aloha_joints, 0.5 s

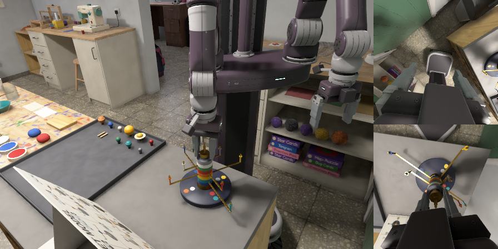R joints 13 20 36 103 0 21 -166, 386 -265 152, -1 0 -100, 46 89 0, 37. L joints -12 14 29 106 0 31 12, 396 119 218, 0 0 -100, 0 -100 0, 94. Torso joints 764. Base. Camera 990 -377 621, -85 9 -51, 14 99 -6
[-0.204, 0.242, 0.503, 1.849, -0.001, 0.548, 0.205, 1.00, 0.227, 0.347, 0.635, 1.794, -0.005, 0.371, -2.891, 0.39, 0.764, 0.000, 0.000, 0.000]

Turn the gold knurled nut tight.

[-0.204, 0.242, 0.503, 1.849, 0.000, 0.548, 0.204, 1.00, 0.227, 0.343, 0.637, 1.796, -0.007, 0.365, -2.659, 0.04, 0.764, 0.000, 0.000, 0.000]
